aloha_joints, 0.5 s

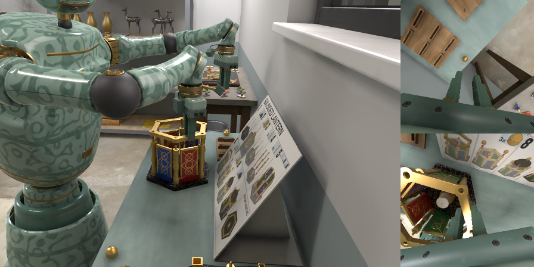R joints 106 14 -86 94 129 -115 79, 505 -8 165, -1 0 -100, 64 -77 -1, 16. L joints 105 64 -74 91 139 -133 -65, 542 411 221, 0 0 -100, -63 78 0, 21. Torso joints 185. Base. Camera 709 -824 516, -19 91 -38, 98 22 3
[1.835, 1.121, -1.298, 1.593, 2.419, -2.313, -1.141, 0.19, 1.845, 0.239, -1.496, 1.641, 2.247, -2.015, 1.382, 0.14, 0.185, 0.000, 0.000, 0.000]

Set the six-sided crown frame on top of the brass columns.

[1.835, 1.122, -1.298, 1.594, 2.419, -2.313, -1.140, 0.19, 1.792, 0.247, -1.499, 1.648, 2.184, -1.982, 1.359, 0.00, 0.185, 0.000, 0.000, 0.000]
